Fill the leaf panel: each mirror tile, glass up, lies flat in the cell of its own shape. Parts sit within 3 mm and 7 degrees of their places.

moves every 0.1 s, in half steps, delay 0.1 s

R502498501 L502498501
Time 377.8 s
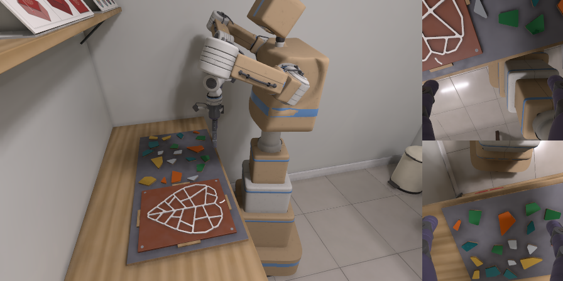C533 R507618523500600500495500400126t500426646i500574647e510530574 L502625458500600500505500600126t500575646i500426647e506534408

R502492501e490510503 L502492501e493512496
R502478501e481518506 L502476501e483522492
R502462501e476516505 L502462501e479522493
R502456501e480506502 L502456501e482510497
R503460503e487490499 L502460501e490492501
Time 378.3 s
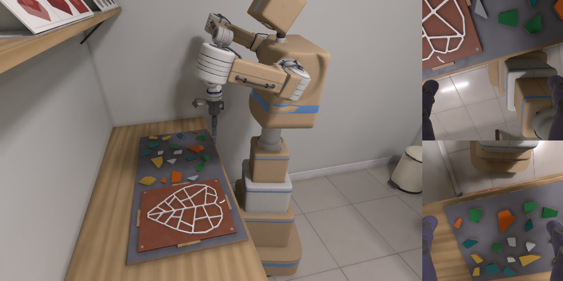C533 R507613523500600500495500400126t500426646i500574647e507532575 L502619457500600500505500600126t500575646i500426647e504537407

R505474503e496484499 L505474503e495486504
L505488503
R502498501
hold
hold
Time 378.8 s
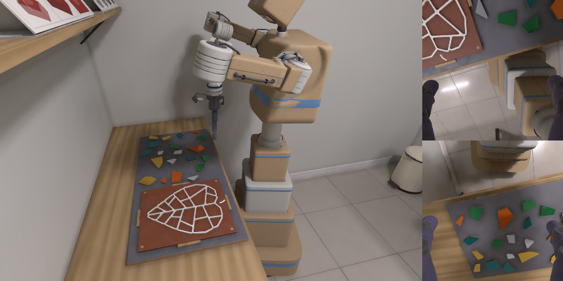C533 R508609523500600500495500400126t500426646i500574647e506530574 L503615458500600500505500600126t500575646i500426647e503536407

L502496501
B500501503
B501503512
B502507525
B503511539
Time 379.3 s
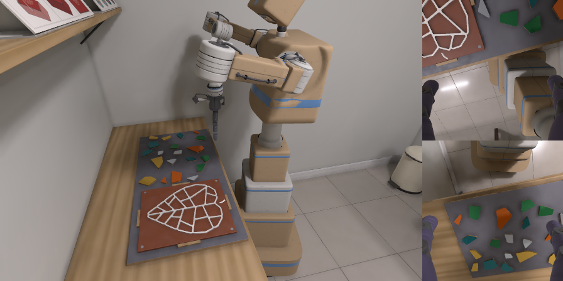C533 R507609521500600500497500400126t500426646i500574647e505530573 L503615455500600500503500600126t500575646i500426647e504535405

B503515553
B503517563
B504519570
B504520575
B504521575
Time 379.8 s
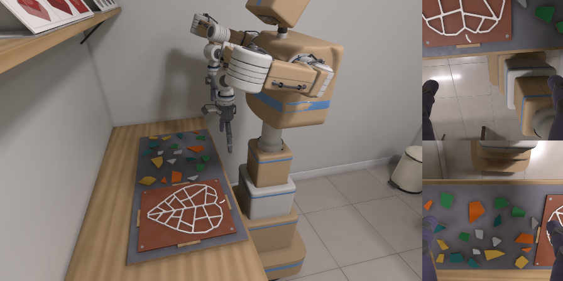C533 R503609497500600500519500402126t500426646i500574647e491530550 L514615432500600500481500598126t500575646i500426647e523535385

B504521575
B504519569
B504517562
B503514551
B502511539
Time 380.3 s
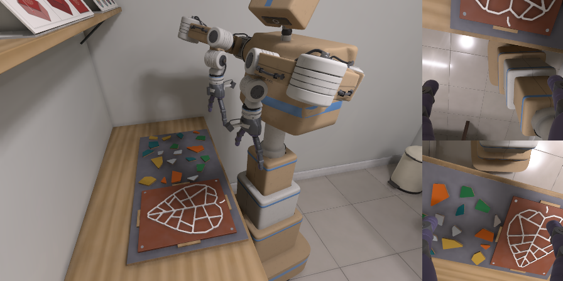C533 R505609469500600500543500410126t500426646i500574647e480530516 L532615408500600501457499590126t500575646i500426647e554535365

B502507526
B501503512
B502502509
B504503518
B507506533
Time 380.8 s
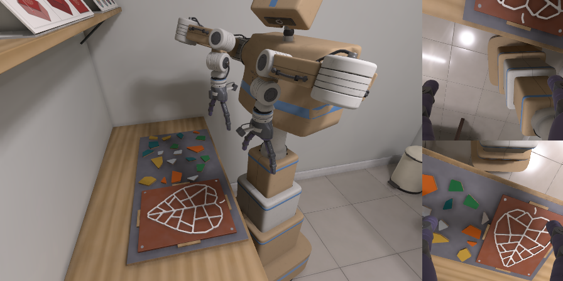C533 R507609461500600500549500413126t500426646i500574647e478530504 L538615403500600500450500587126t500575646i500426647e565535361

B509509547
B511511557
B513512566
B514514573
B514515576
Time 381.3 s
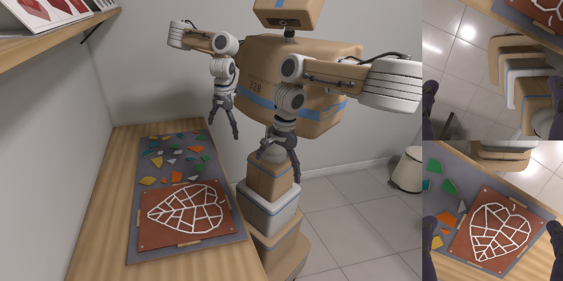C533 R510609443500600500564500423126t500426646i500574647e474530480 L550615391500600500436500577126t500575646i500426647e585535354

B515515576
B514514572
B513513567
B511511557
B509509546
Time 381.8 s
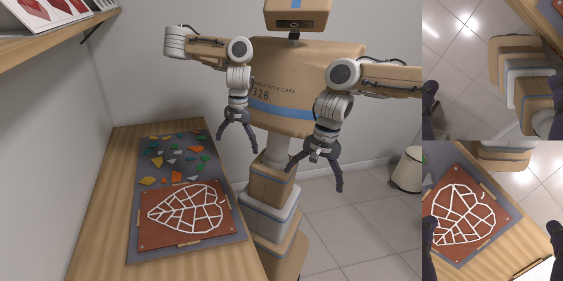C533 R522609415500600500583500444126t500426646i500574647e476530443 L575615377500600500417500556126t500575646i500426647e616535351

B506506533
B504503519
hold
R497498505
hold
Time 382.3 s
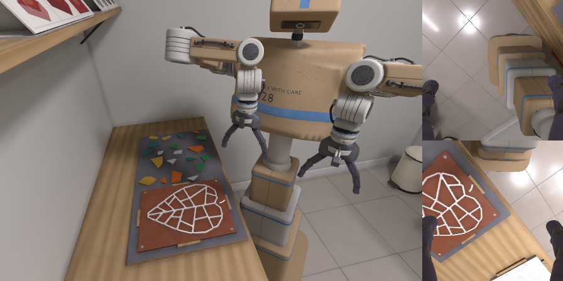C533 R526609408500600500587500451126t500426646i500574647e479530429 L583615374500600500413500549126t500575646i500426647e628535352

hold
hold
hold
hold
hold
R485508506500504500500t500501500i500499500e488496508 L505498494
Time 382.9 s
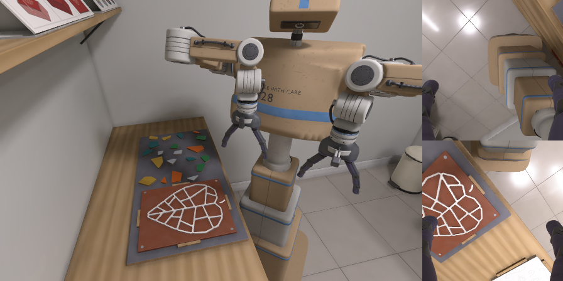C533 R526609408500600500587500451126t500426646i500574647e479530429 L583615374500600500413500549126t500575646i500426647e629535352

R469520509500506500500e475496515 L512498482e521494500
R451532512500510500500e463496523 L518498468e532486503
R438540516500514500500e454494530 L521496458e539484505
R424546518500518500500e450492537 L524496452e540484507
R418550517500520500500e448500538 L524496454e536484508
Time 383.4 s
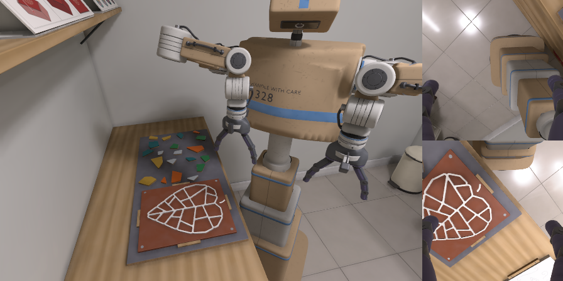C533 R517616409500600500584500445126t500427646i500573647e473529433 L586615367500600500413500549126t500575646i500426647e635533352

R418550517498520501500e443520535 L521496463e525488507
R416550518498520501500e442534536 L515496473e514490504
R420548519500518500500 L508498485e505492503
R430542516500516500500 L503498495e499492502
R446536514500514500500e462536528
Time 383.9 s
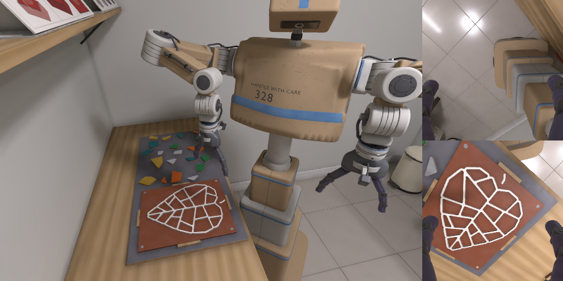C533 R495629414500600500573500431126t500427646i500573647e458534443 L591615358500600501413499549126t500575646i500426647e642530354

R462526511498510501500e474532520
R477518507499506502500
R488510503
hold
R501500502
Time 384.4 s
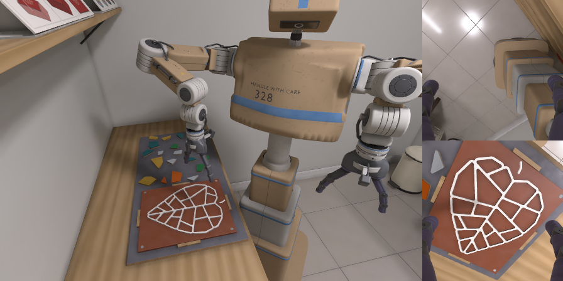C533 R485637415500600500567500426126t500427646i500573647e452540448 L591615358500600500413500549126t500575646i500426647e642529355

hold
hold
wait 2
R503496503 L501496504
R503494503 L502494506
hold
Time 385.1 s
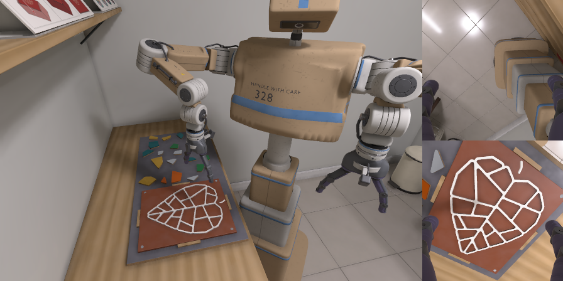C533 R485637415500600500567500426126t500427646i500573647e452540448 L591615358500600500413500549126t500575646i500426647e642529355

hold
L501498502
hold
R494502508t500512500i500489500
R479512514500498500500
R459524524500494500500t500511499i500489499
R439532534500492500500t500507499i500490499
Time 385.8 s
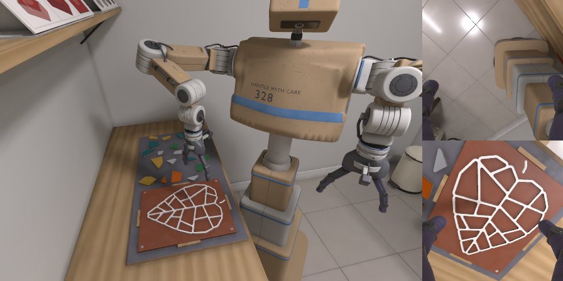C533 R483638417500600500568500426108t500438646i500562647e451541449 L591615358500600500413500549126t500575646i500426647e642529355

R423540543500490500500t500505500i500489500
R413544546500490500500t500505500i500488500
R412544548498490501500t500505500i500489500e463538575
R411544551498488501500t500507500i500495500e468540578
R410544549500488500500t500508500i500496500e477546571
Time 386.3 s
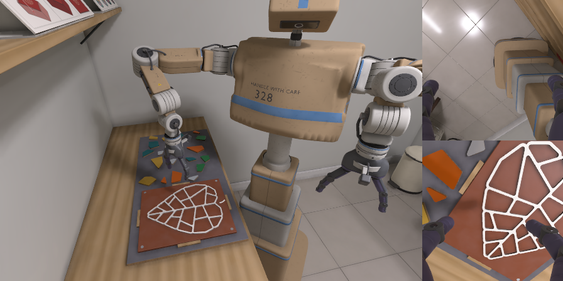C533 R461650428501600500574499433084t500446646i500547647e441549466 L591615358500600500413500549126t500575646i500426647e642529355

R409546547501488502500t500508500
R412546548501490502500t500502500i500489499
R412544548499488502500i500499500e494530543
R415542545499488502500t500501500e497528534
R421540544498490501500t500503500
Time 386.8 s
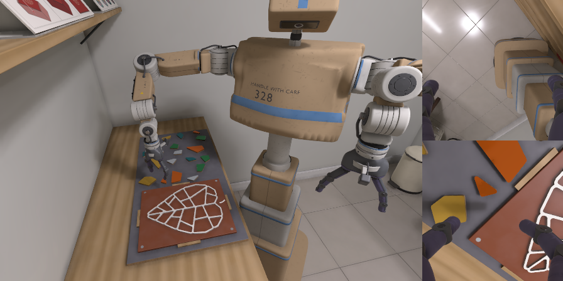C533 R437663441501600500581500441071t500453646i500541646e437559483 L591615358500600500413500549126t500575646i500426647e642529355

R433534536498492501500
R449526527501494502500
R468518518501494502500
R486512510
R495506504
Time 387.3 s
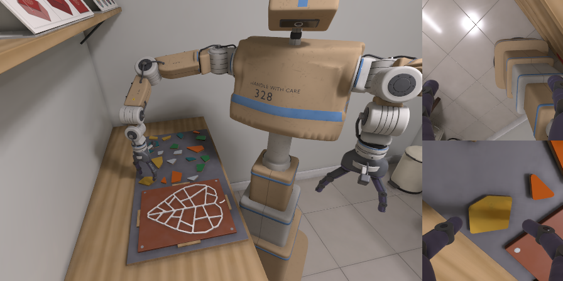C533 R423671448501600500584499446071t500456646i500544647e437563486 L590615358500600500413500549126t500575646i500426647e642529354

R501500502
hold
hold
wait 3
R504496499
hold
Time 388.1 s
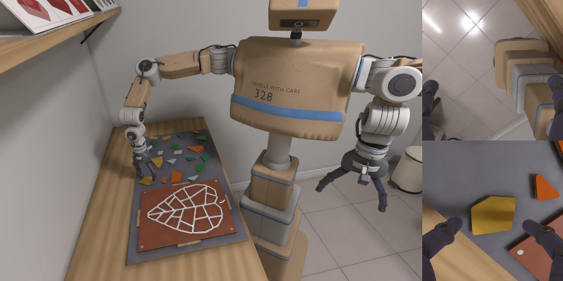C533 R422672449501600500584500446071t500456646i500544647e437564486 L591615358500600500413500549126t500575646i500426647e642529354

hold
R504496501
hold
R502496501
R501500502
R501504504
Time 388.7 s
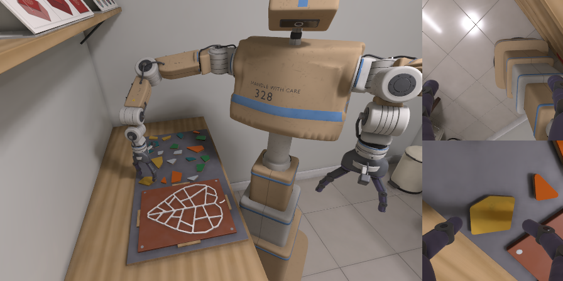C533 R423672449501600500584500446071t500456646i500544647e437564486 L591615358500600500413500549126t500575646i500426647e642529354

R503508503
R502508501
R502508499
R502508501
R502508501
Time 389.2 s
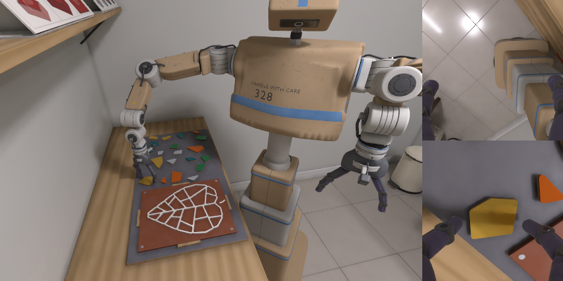C533 R422675449501600500584500446071t500456646i500544647e437565485 L591615358500600500413500549126t500575646i500426647e642529354

R502508501
R502508501
R502508501
R502508501
R502508501
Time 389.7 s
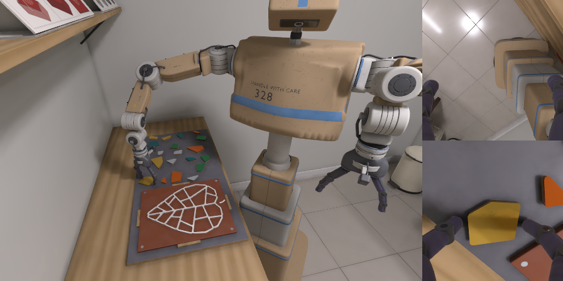C533 R422678449501600500584500446071t500456646i500544647e438567484 L591615358500600500413500549126t500575646i500426647e642529354

R502496501
hold
hold
hold
hold
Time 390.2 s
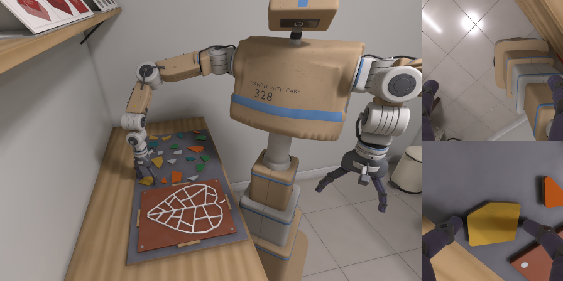C533 R422678449501600500584499446072t500456646i500544646e438568484 L591615358500600500413500549126t500575646i500426647e642529354

Ri500499500
R502496499t500505500i500495500
R504492499499502502500
R504488499t500505500i500495500
R502488499t500505500i500495500
R501490502t500505500i500495500
Rt500505500i500495500
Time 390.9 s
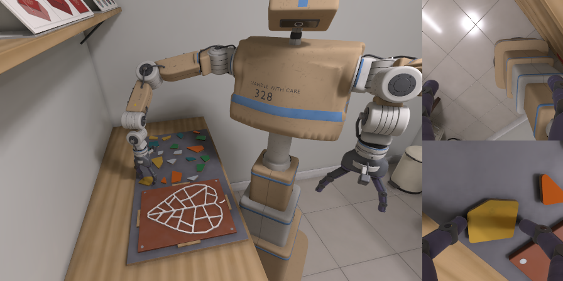C533 R422677449500600499584500446061t500462646i500539646e438567485 L591615358500600500413500549126t500575646i500426647e642529354

R502496501t500505500i500495500
Rt500505500i500495500
Rt500505500i500495500
Rt500501500i500499500
Rt500505499i500492499
Rt500510498i500486497
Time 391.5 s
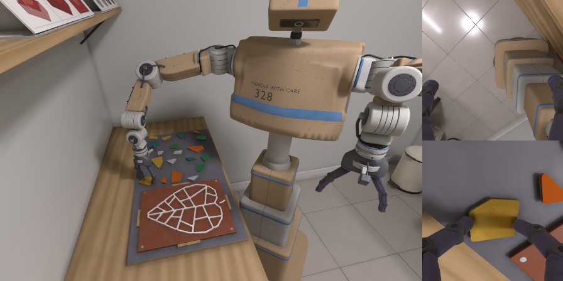C533 R422676449500600500584500446047t500469646i500532647e438567485 L591615358500600500413500549126t500575646i500426647e642529354

Rt500512497i500482496
Rt500510497
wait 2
R502486501
R506476500
R520472490501506502500
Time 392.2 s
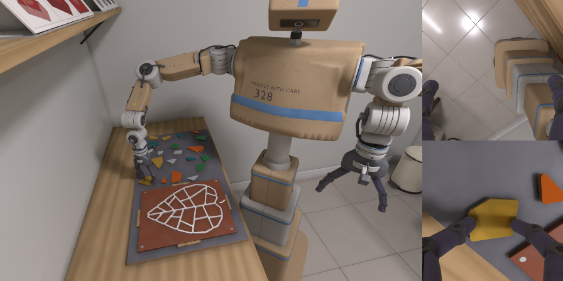C533 R422676449500600500584500446041t500472645i500529646e438566485 L591615358500600500413500549126t500575646i500426647e642529354

R540472478500512500500
R566474462500520500500
R586478450500526500500
R600486442500530500500
R609490437500534500500e513508430
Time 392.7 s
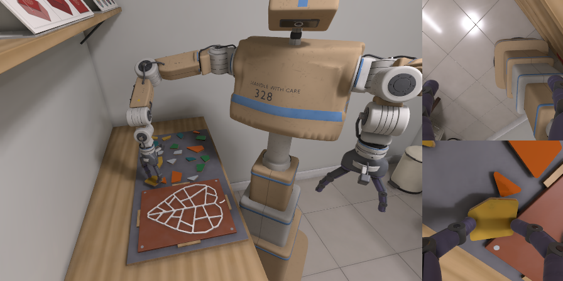C533 R435670441499600500576500435041t500472645i500529646e437565483 L591615358500600500413500549126t500575646i500426647e642529354

R613494436500534500500
R612496434499534498500
R611498437499536498500
R609498437499536498500
R611498437499536498500e554518405
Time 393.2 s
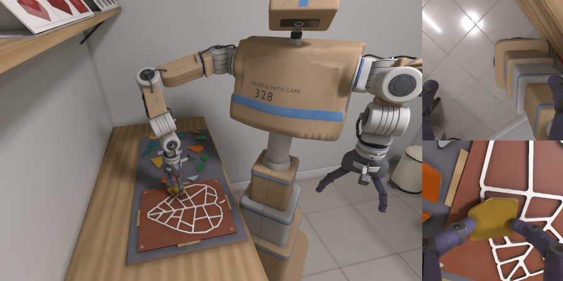C533 R463669424499600500552500415041t500472645i500529646e443569463 L591615358500600500413500549126t500575646i500426647e641529354

R609498437500534500500
R602498442500532500500
R595498446498530499500
R575500458498524499500
R554504472500518500500
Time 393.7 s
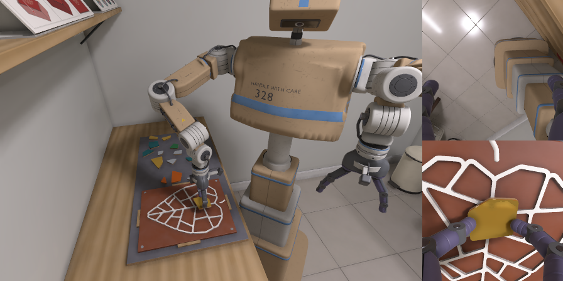C533 R490669407500600500525500403041t500472645i500529646e459574441 L591615358500600500413500549126t500575646i500426647e642529354

R531510485500510500500
R513512494498504501500
R504508499
R501500502
hold
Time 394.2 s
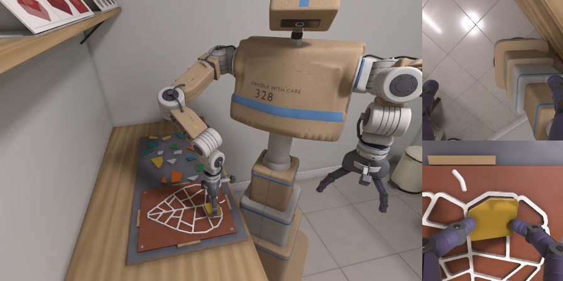C533 R498672402499600500516500401041t500472645i500529646e466577436 L591615358500600500413500549126t500575646i500426647e642529354

hold
hold
hold
R497498505
hold
R497498505
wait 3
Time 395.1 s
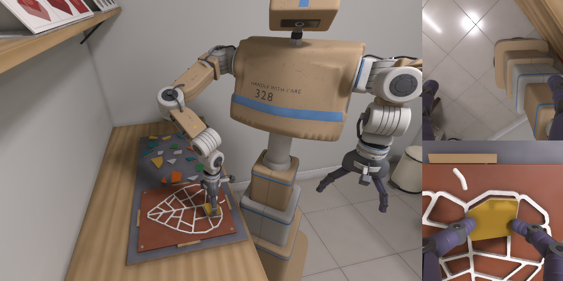C533 R498672402499600499516499401041t500472645i500529646e465577436 L591615358500600500413500549126t500575646i500426647e642529354

R501498502500502500500
R501500504
R501504504
R499506504501500502500
R499506502
R499504502
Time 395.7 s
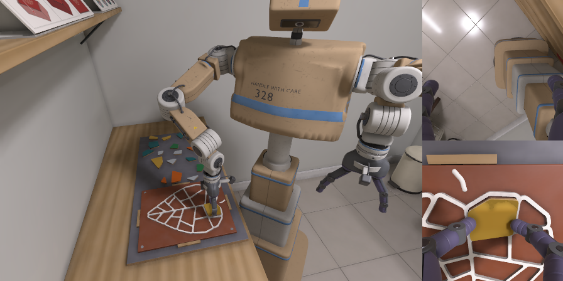C533 R498673403499600500515500401041t500472645i500529646e466578436 L591615358500600500413500549126t500575646i500426647e642529354

R499504502
hold
hold
hold
R501498502
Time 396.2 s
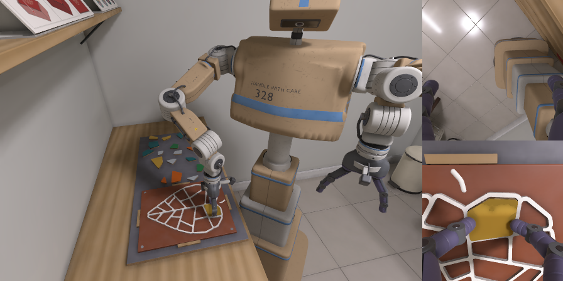C533 R498674403498600500515500401041t500471645i500529646e466579436 L591615358500600500413500549126t500575646i500426647e642529354

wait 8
Rt500509498i500487497
Rt500503500i500494499
Rt500496500i500503500
R499500502t500494500i500506500
Rt500493500i500507500
Rt500494501i500506501
Ri500502501
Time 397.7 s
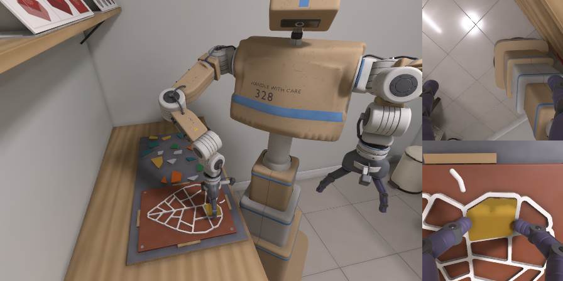C533 R498674402498600500515500401051t500466646i500534646e466579436 L591615358500600500413500549126t500575646i500426647e642529354

hold
R501494502i500499500
R501492502t500502500
R501492502
hold
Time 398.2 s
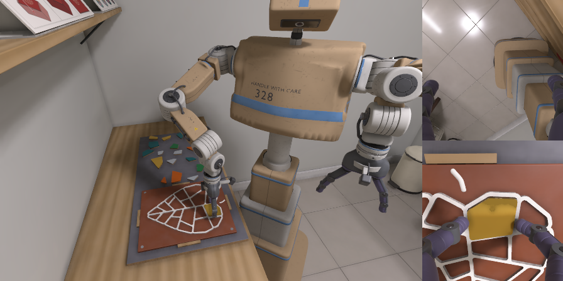C533 R498674402498600500515500401054t500464647i500535647e466579436 L591615358500600500413500549126t500575646i500426647e642529354

hold
R499496504
hold
hold
R501492502t500513500i500488500
R500486506
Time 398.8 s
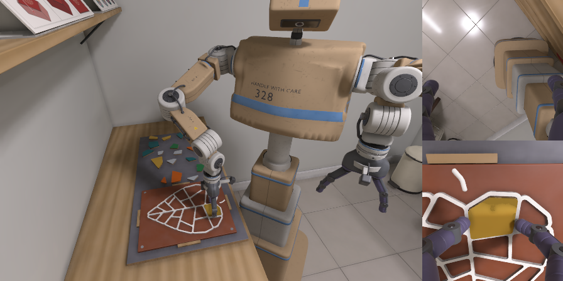C533 R498673403498600500515500401053t500465646i500535647e466578436 L591615358500600500413500549126t500575646i500426647e642529354

R493482519499498498500t500513500i500488500
R483484536499496498500i500494500
R472490560500494500500t500504500i500494500
R462494579500490500500t500504499i500496499
R456496592502488499500t500507498i500490497
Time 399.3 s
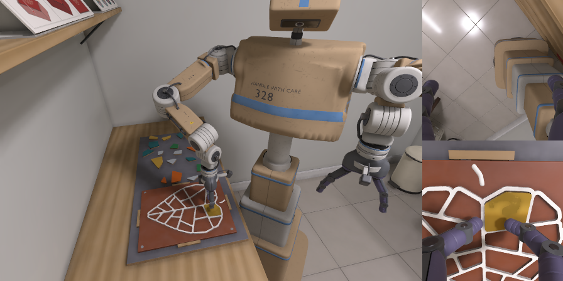C533 R495670409499600499518499402024t500480647i500521647e460577441 L591615358500600500413500549126t500575646i500426647e642529354

R455498596502488499500t500501500i500498500
R452498601502488499500t500498500
R455498598500488500500e450486585
R458500593500490500500
R462500584502490499500i500501500
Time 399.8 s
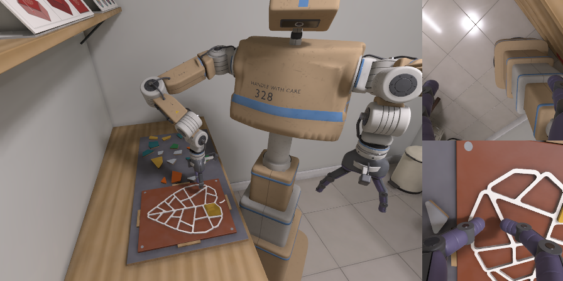C533 R483670435499600499529500404018t500482646i500517647e445575462 L591615358500600500413500549126t500575646i500426647e642529354

R467502568502492499500
R476506548502494499500
R487510529
R494512514500498500500
R498508507
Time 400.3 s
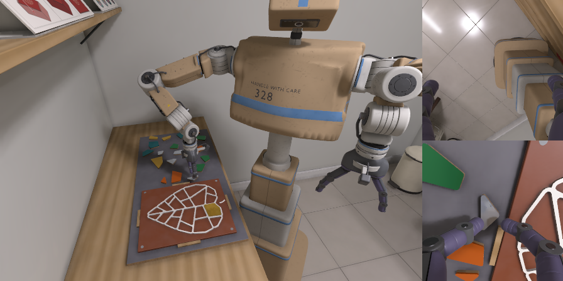C533 R475672450500600500535500406019t500481646i500518647e440574479 L591615358500600500413500549126t500575646i500426647e642529354

hold
R502498501
hold
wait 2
R504496499
R506496498
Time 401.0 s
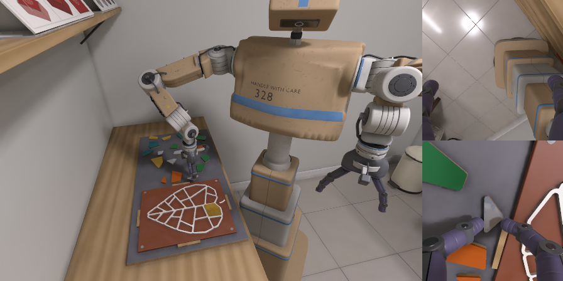C533 R475673451500600500535500406019t500481646i500518647e440575480 L591615358500600500413500549126t500575646i500426647e642529354

hold
R502498501
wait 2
R501506502
R501514502
R501514502
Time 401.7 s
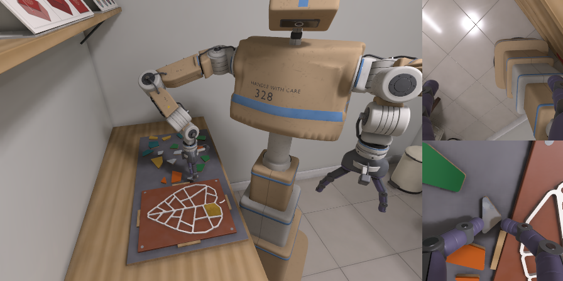C533 R476674450500600500535500406019t500481646i500518647e440575480 L591615358500600500413500549126t500575646i500426647e642529354

R501510502
hold
R502500501
hold
hold
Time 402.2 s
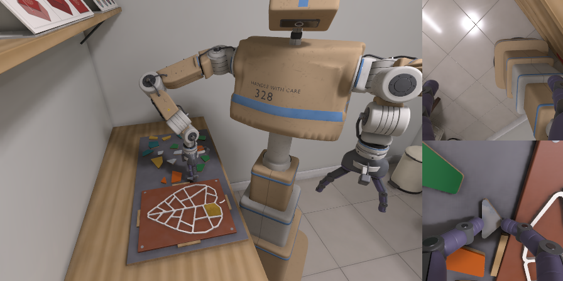C533 R475676451500600500535500406019t500481646i500518647e440577480 L591615358500600500413500549126t500575646i500426647e642529354

Rt500504500i500495500
hold
R501498502t500504500i500495500
Rt500504500i500494500
Rt500504500
Rt500504500i500493499
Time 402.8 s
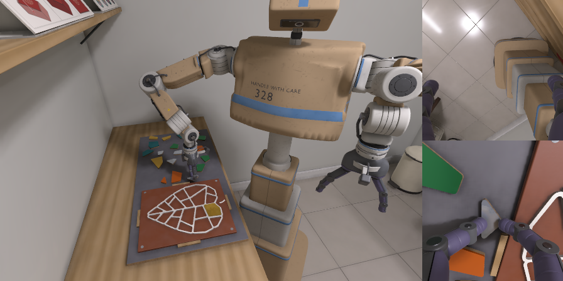C533 R475676450500600500535500406012t500486646i500514647e440577480 L591615358500600500413500549126t500575646i500426647e642529354

Rt500499500i500493499
Rt500502499i500496498
Rt500506498i500491496
Rt500511496i500486494
Rt500513495i500482492
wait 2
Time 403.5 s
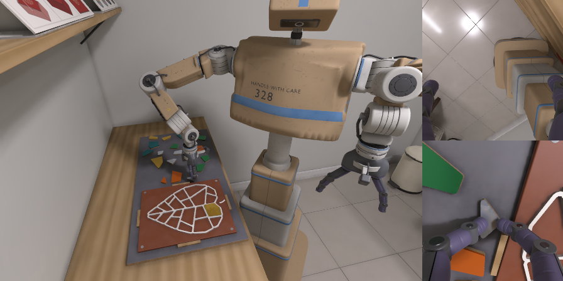C533 R475676450500600500535500406009t500486646i500512647e440576480 L591615358500600500413500549126t500575646i500426647e642529354

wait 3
R501490502
R500478500
R496468495500488500500
R492464488500474500500
R485472477500456500500
R479484469500442500500
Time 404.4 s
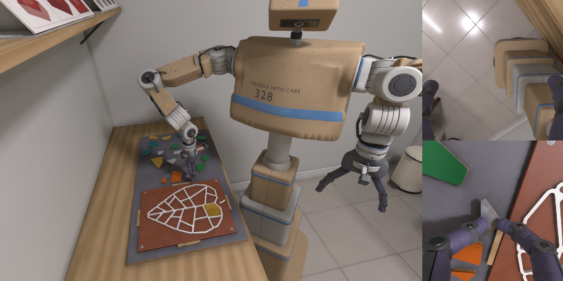C533 R475672450500600500541500409009t500487646i500512647e440573480 L591615358500600500413500549126t500575646i500426647e641529354

R475492464500432500500e501482475
R472494460500426500500
R472496460501424502500
R474498462501424502500
R472496460498422501500
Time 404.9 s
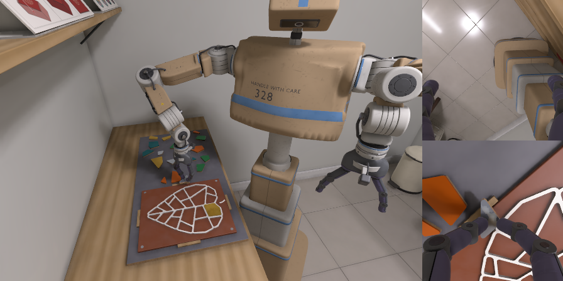C533 R467669439500600500587500451009t500487646i500512647e440569475 L591615358500600500413500549126t500575646i500426647e642529354

R472496460498422501500
R472498460500424500500
R472498460500424500500e510486462
R472496460498422501500
R472496460499424502500
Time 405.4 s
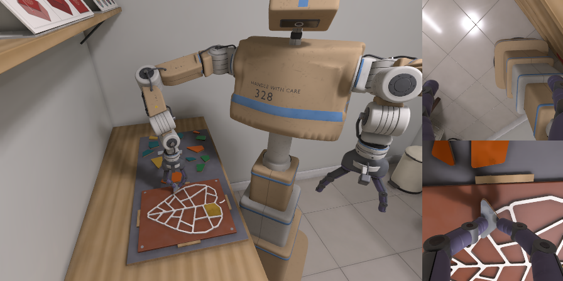C533 R459669429501600500598499519009t500487646i500512647e441567468 L591615358500600500413500549126t500575646i500426647e642529354

R472496460501422502500
R472498462500424500500
R472496460498424501500
R472496460498424501500
R472496462500424500500
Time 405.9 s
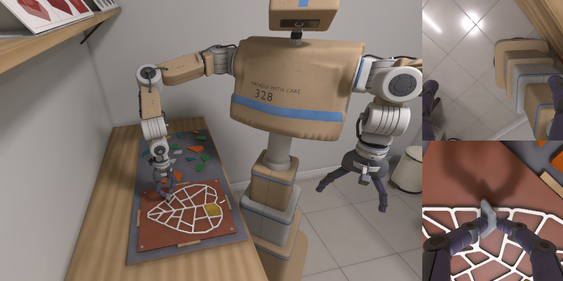C533 R451669418500600500562500578009t500487646i500512647e444564459 L591615358500600500413500549126t500575646i500426647e642529354

R472496462500424500500
R473498464499428502500
R476500467499434502500
R482500474498448501500e519514474
R486502481498462501500e515520481
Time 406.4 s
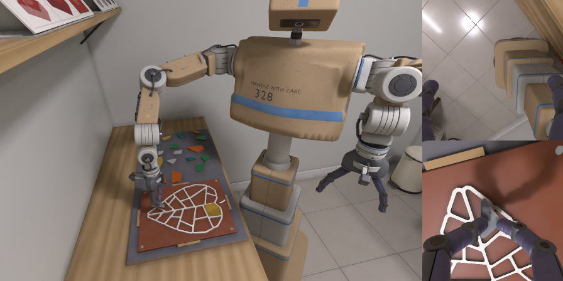C533 R444669408500600500507500600009t500487646i500512647e449563449 L591615358500600500413500549126t500575646i500426647e642529354

R493508491500476500500e515524485
R497510497501488502500
hold
R501500502498500501500
hold
